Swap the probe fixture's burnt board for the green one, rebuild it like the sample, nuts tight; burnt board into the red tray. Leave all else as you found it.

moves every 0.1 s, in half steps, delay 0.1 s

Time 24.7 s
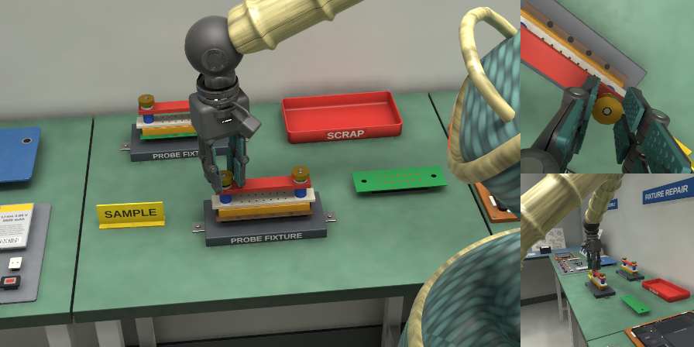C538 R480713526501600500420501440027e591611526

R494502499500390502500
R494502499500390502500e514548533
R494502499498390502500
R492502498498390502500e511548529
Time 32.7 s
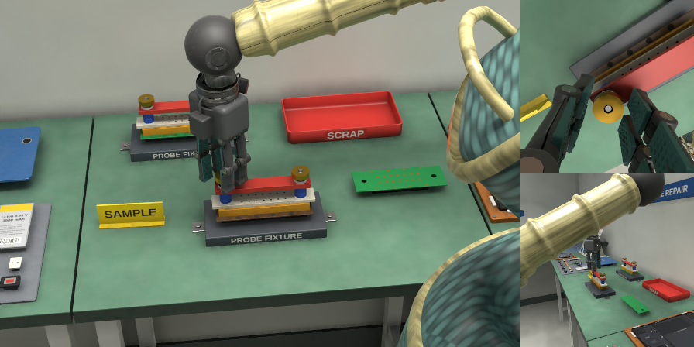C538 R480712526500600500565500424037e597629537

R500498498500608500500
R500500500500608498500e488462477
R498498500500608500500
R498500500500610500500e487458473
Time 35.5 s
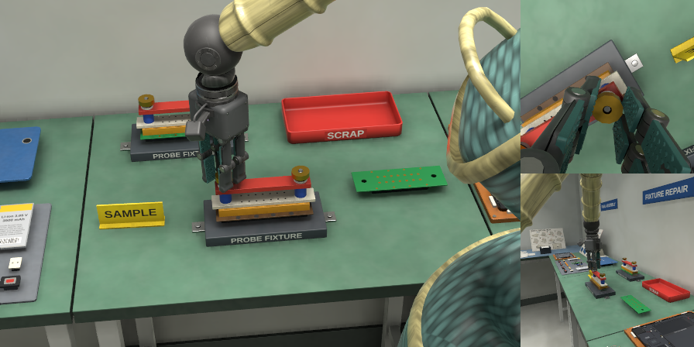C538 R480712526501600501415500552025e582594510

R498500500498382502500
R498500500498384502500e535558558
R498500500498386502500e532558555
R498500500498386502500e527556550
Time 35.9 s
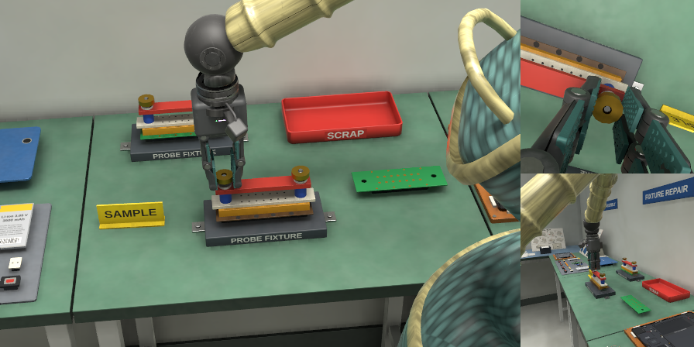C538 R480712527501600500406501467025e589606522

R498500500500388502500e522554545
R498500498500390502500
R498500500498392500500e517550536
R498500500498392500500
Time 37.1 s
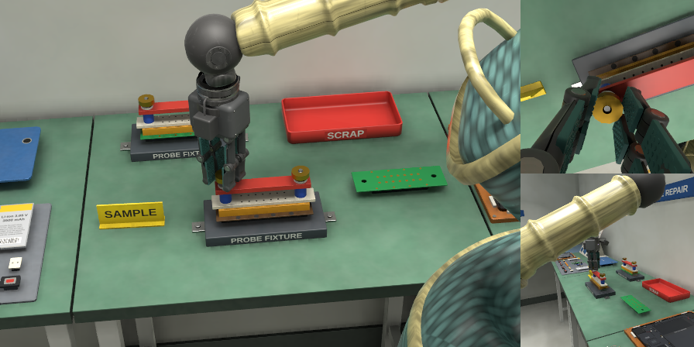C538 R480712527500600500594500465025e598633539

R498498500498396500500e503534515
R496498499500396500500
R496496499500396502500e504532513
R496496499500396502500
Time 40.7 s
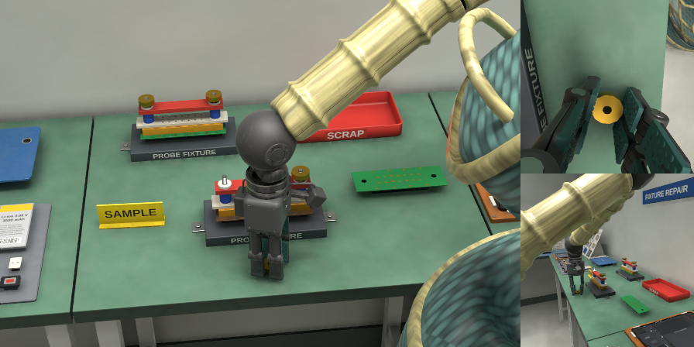C538 R498736500500600500475500403025e597619532

hold
hold
hold
hold
hold
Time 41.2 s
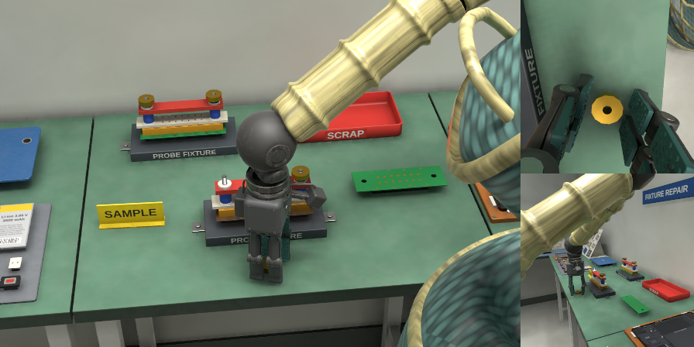C538 R498736500500600500475500403039e597619532

hold
R500500500
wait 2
R500496500
R500490500
R500480500
R500472500500506500500
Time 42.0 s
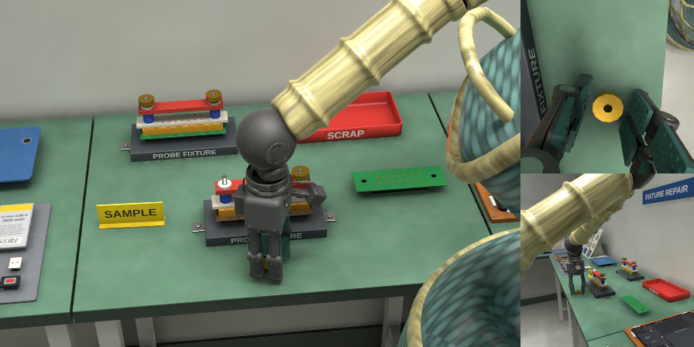C538 R498735500500600500475500403039e597619532

R501462504500540500500
R504452509500576500500e516454471
R507446518500596500500e521448465
R513446527500602500500e524444460
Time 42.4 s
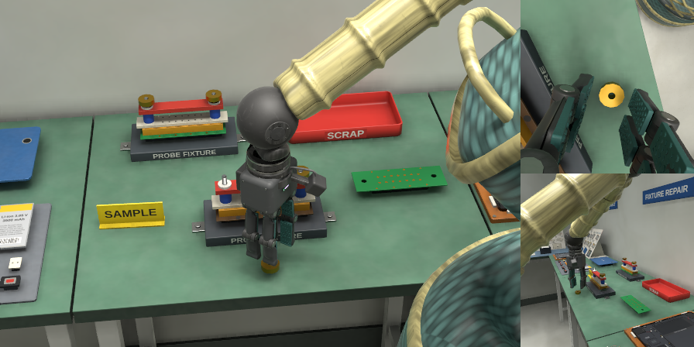C538 R499725502500600500433500426039e601609526

R514446531500606498500e524442454
R512448531500606498500e520444453
R514450533500606500500e516442448
R515452536500606500503e513440445
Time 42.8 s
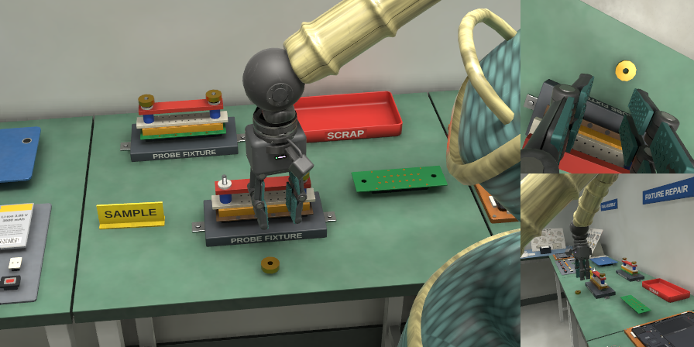C538 R502713509500600500400500496039e606597515

R516460540500606500500e509446445
R520470545500604498500e502452447
R523480549500606498500e496456448
R524486554500606498500e488458449
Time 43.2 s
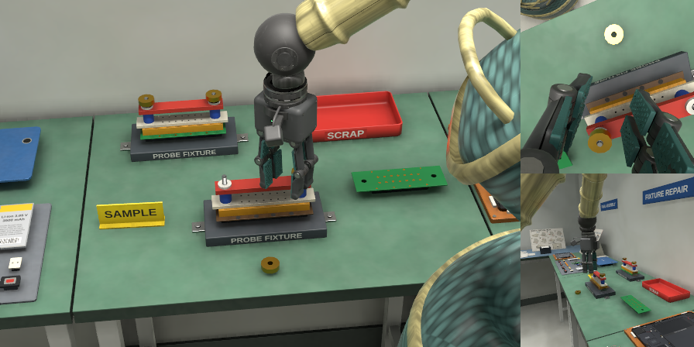C538 R506706519500600500428500569042e607586504

R524494552502604498500e479462451
R519500547502604498500e469464451
R514518531500590498500e440464443
R507534516500572500500e410462429
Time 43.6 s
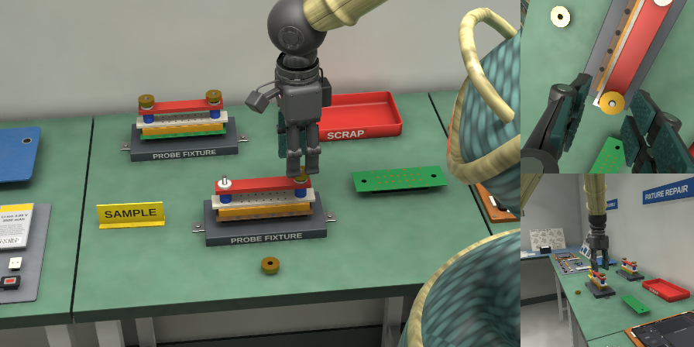C538 R511707528500600499495501600042e600578493

R501536504502542500500e414472440
R500528500e442486464
R502518500
hold
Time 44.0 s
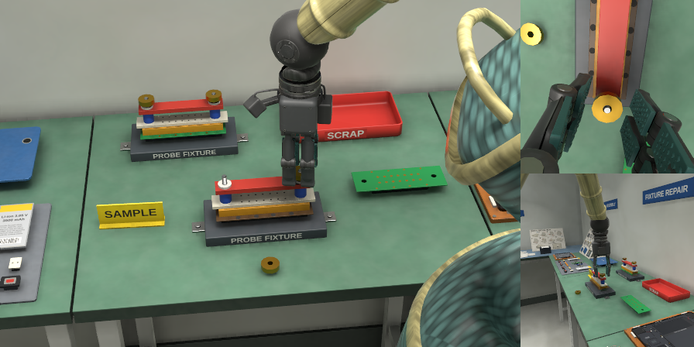C538 R511714529500600500514500599042e587575485

hold
hold
hold
R498500500500450500479
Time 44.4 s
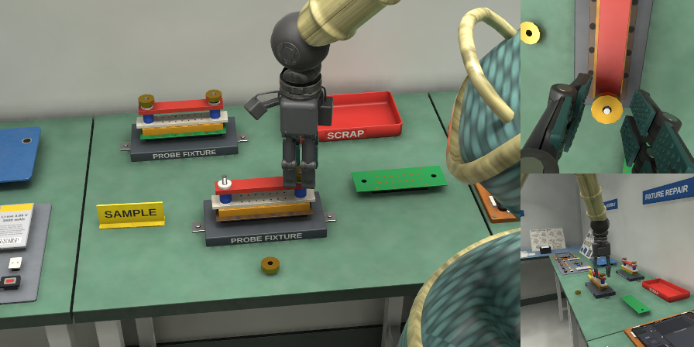C538 R511714529500600500513500599042e587575485

R498498500500402500500e561530561
R502500500500384500500e574542576
R502500498500382500500
R498500500500380500500e566552577
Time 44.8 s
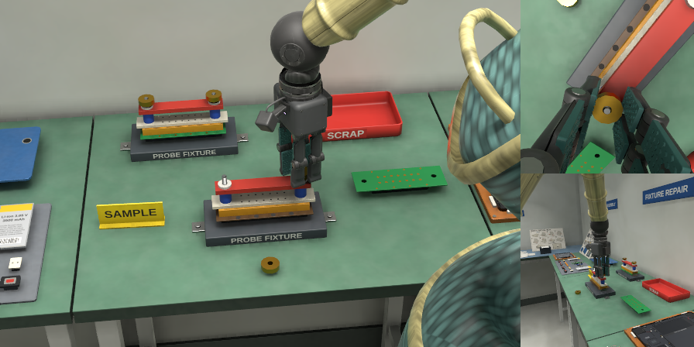C538 R511713529500600501438500578025e600582498

R498500500498380500494
R498500500498380502500e559564573
R498500500498380502500
R498500500498382500500e547564560
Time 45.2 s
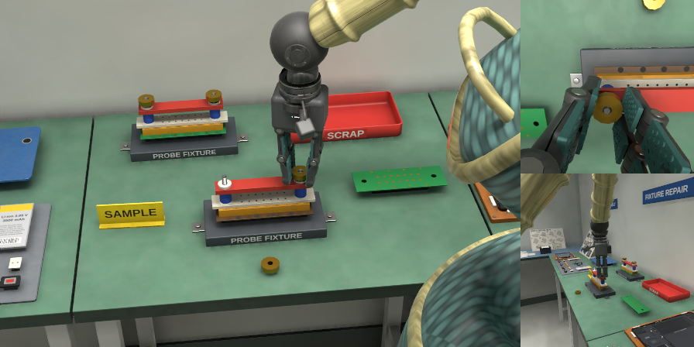C538 R511713529500600501400500500025e612594513

R498500500498386500500
R498500500498386502500e535560548
R498500500498386502500e532558545
R498500500498388502500e529556540
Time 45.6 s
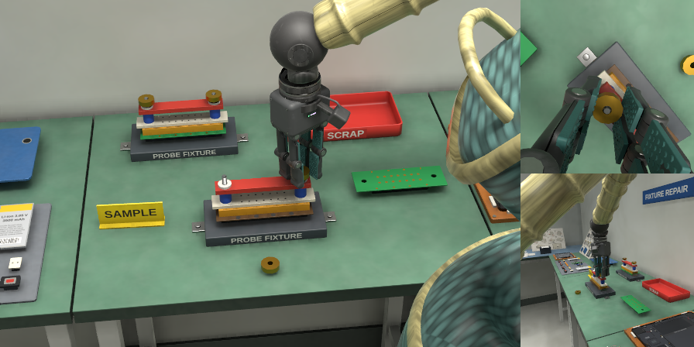C538 R511713529501600500435501424025e620606523

R498500500500390502500e524554535
R498500500500392502500
R498500500498390502500e519546528
R498500500498390502500e517548528
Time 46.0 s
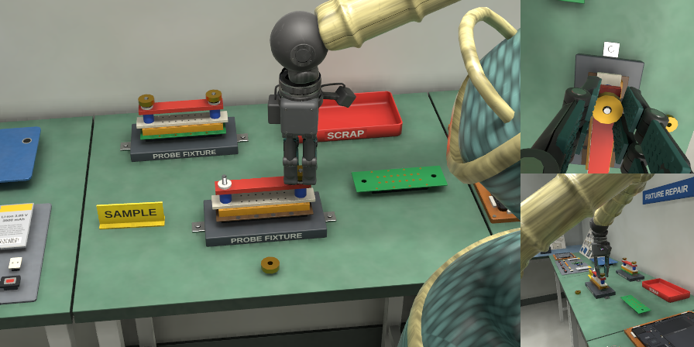C538 R511713529500600501512501401025e624616530

R498500500498392502500
R498500500498392500500e510542522
R498500500500394500500
R498500500500396500500e509538518
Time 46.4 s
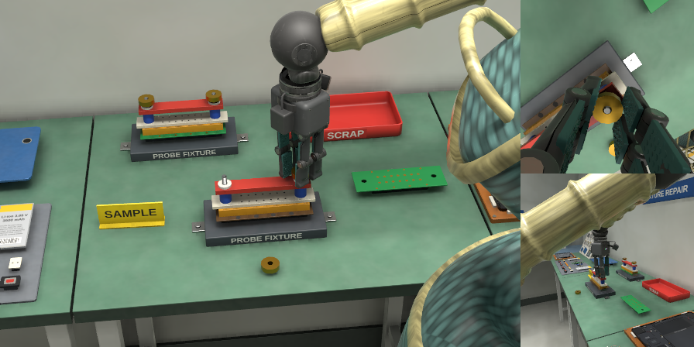C538 R511713529500600500580500440025e627625534

R498500500498396500500
R498500500498396500500e507534516
R498500500500396500500
R498500500500396500500e504530513
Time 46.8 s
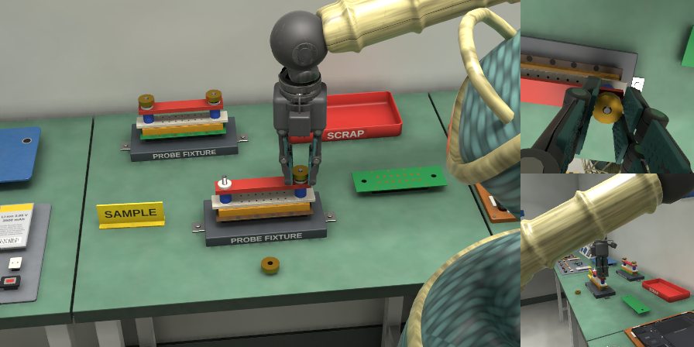C538 R511713529500600500599500513025e628632537

R498500500500428500512
R498500500500508500500
R498498500500576500500e495482493
R498498498500600500500
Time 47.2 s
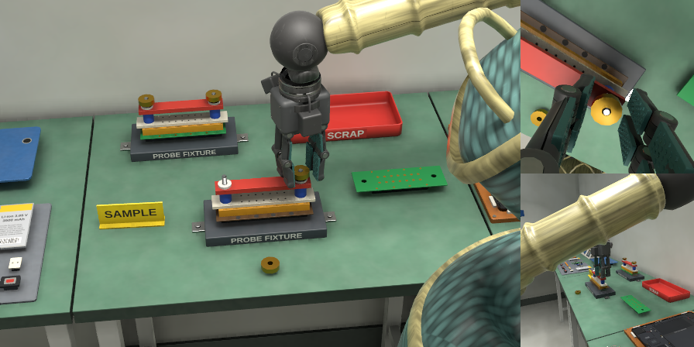C538 R511713529500600500599500517037e628633538

R498500498500604500500
R498500498500604500500e495466485
R500498498500604500500
R500500498500606500500e493468484
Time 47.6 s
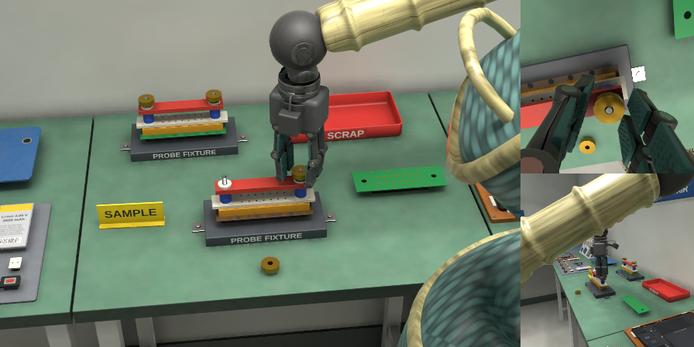C538 R511713529500600500582500443037e627625534

R500498500500606500500
R498500500500608500500e489464482
R500498498500610500500
R500500498500608498500e484460476
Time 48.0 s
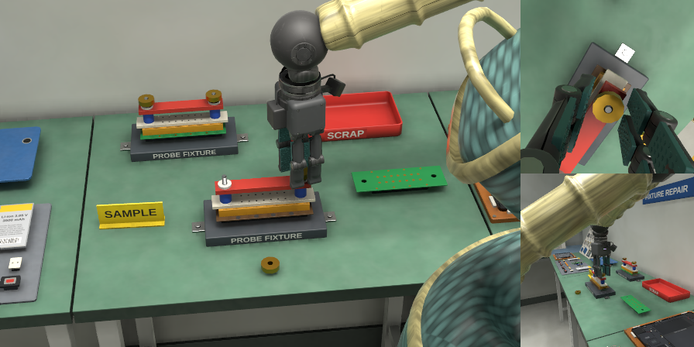C538 R511713529500600500515500401037e625617530

R500498500500608498500
R500498500500608500500e483458472
R498498500500610500500
R500500498500612500500e474452466
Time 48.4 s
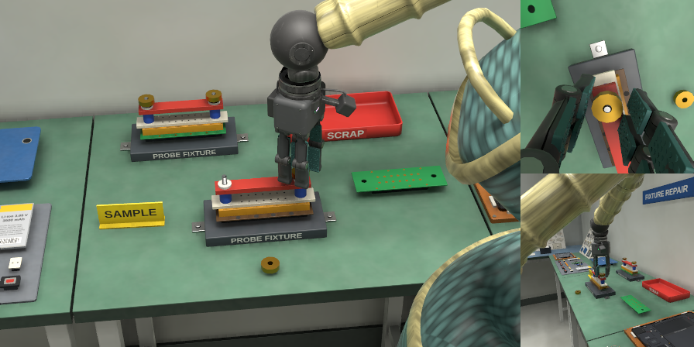C538 R511713529500600500438500422037e620607524

R498498500500612498500e473450462
R500498500500614498500e470448457
R500500500502616500500
R500500498502616500500e460442447
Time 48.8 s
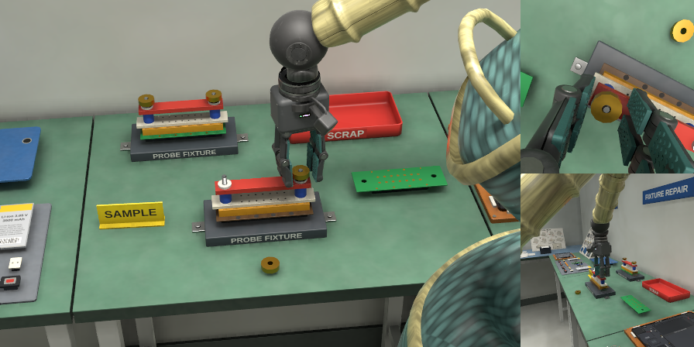C538 R511713529500600500400500497037e613596514

R500498498500618498500
R500498500500620500500e447444438
R500498500500620500500
R500498498500618500500e438450431
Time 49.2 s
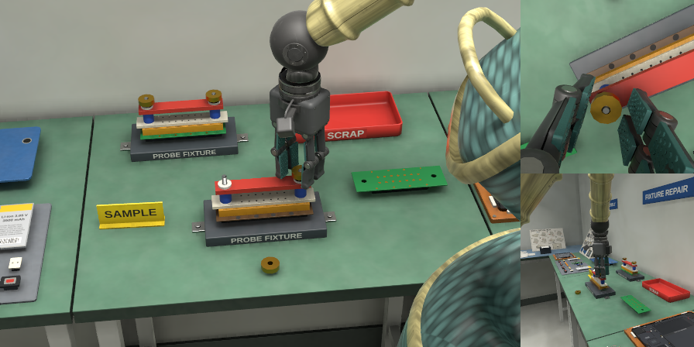C538 R511713529500600500435500576037e602584501

R500498500500618498500e433456427
R500500500500618498500e429460425
R500500500502588500500
R500498500502540500500
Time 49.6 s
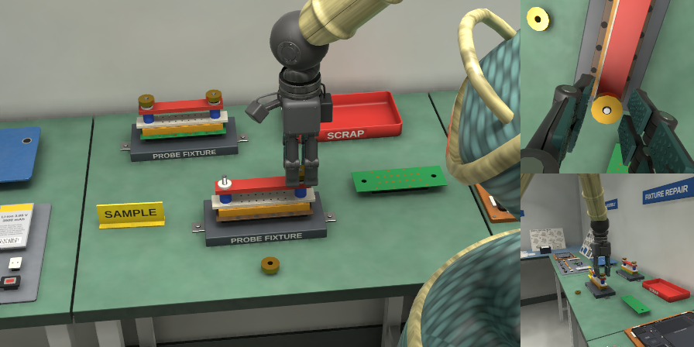C538 R511713529500600500510500600037e588575486

hold
hold
R498500500500492500484
R498500498500450500500e535516538
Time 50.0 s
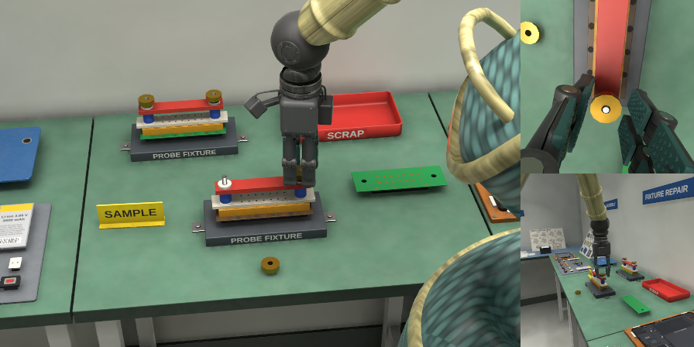C538 R511713529500600500512500599034e588575485

R500500498500404500500
R502502500498384500500e572544578
R500502500498380500500e573554584
R500502500498378502492
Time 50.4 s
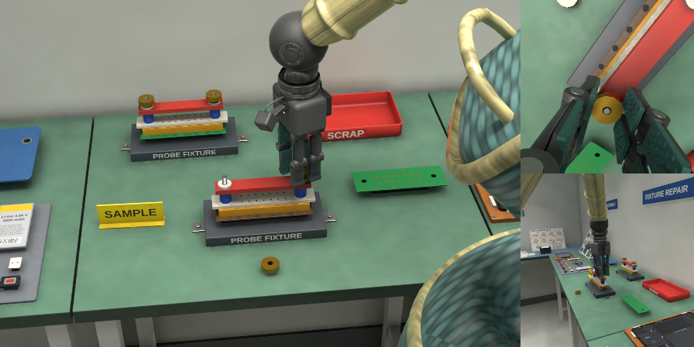C538 R511713529501600501438500578027e601583500

R500502500498380502500e564560576
R500502500498380500500
R500502502498380500500e552566566
R498502502498380500500
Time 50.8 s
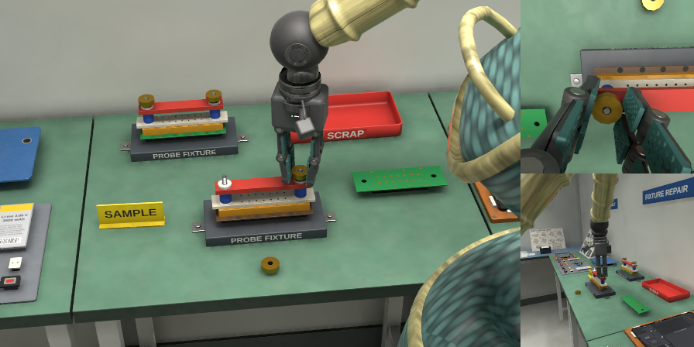C538 R511713529500600501400500501027e613595514

R498502502498384500500e538564555
R498502502498384502500
R498502502500384502500e530558543
R498502502500386502500
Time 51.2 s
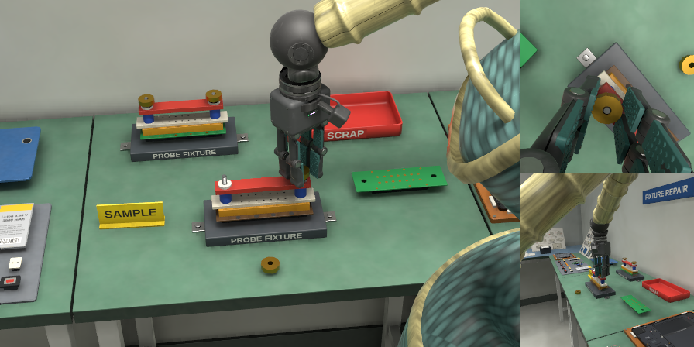C538 R511713529501600500435501424027e621607524

R496502501500388502500e522552535
R494502499500390502500
R496502499498390502500e518550530
R494502499498390502500
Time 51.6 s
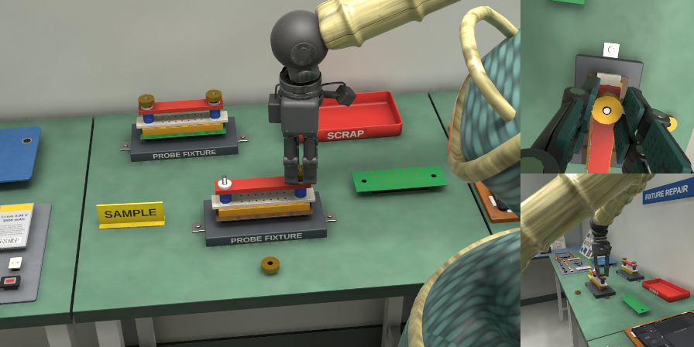C538 R511713529501600501511501401027e625617530

R494502499498390502500e513548525
R494502499498390502500
R494502499498392502500e510542522
R495502497498394500500
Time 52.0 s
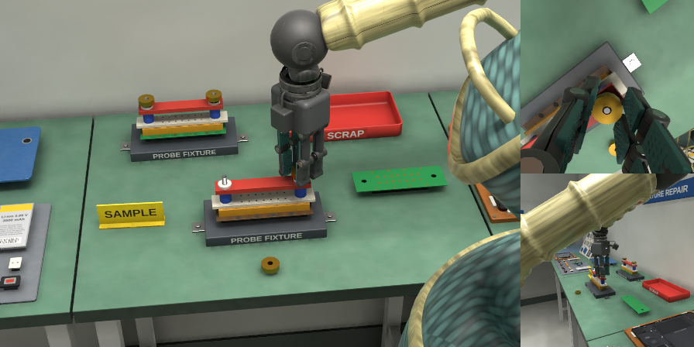C538 R511713529500600501579500439027e627625534

R495502497498394500500e506540520
R496502497498394502500
R496502497498394502500
R496502497500396500500e505534515
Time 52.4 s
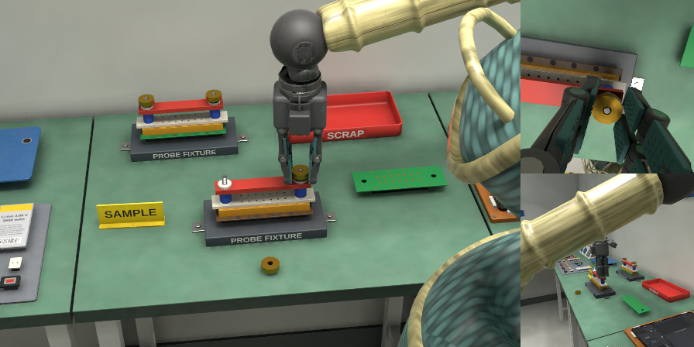C538 R511713529500600500600500503027e628631537

R496502497500428500510
R498502498500508500500
R498502498500574500500
R498498498500600500500e498474489
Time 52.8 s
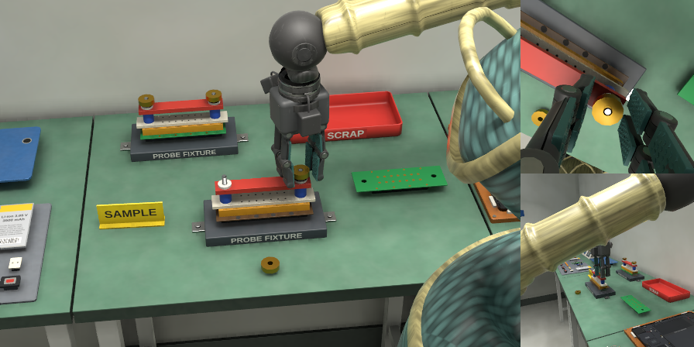C538 R511713529501600500599499517037e628632538

R500498500500604500500
R500500500500604500500e496470487
R498498498500604500500
R498498498500604500500e493468484
